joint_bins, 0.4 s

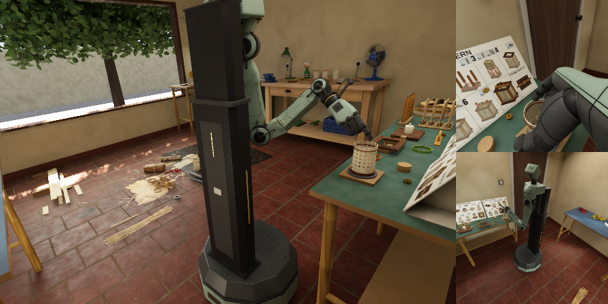R joints 61 2 132 -40 -93 91, 192 -491 179, 27 -62 -73, -91 -41 1, 54, tips 20 6 149, 19 106 150, 8 53 90, -13 48 80. Torso joints 610. Base. Camera -828 -713 499, 67 64 -37, 67 -74 -8

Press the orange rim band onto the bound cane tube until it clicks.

87 136 109 116 123 146 121 128 128 128 128 128 128 128 128 128 128 128 128 128 128 128 128
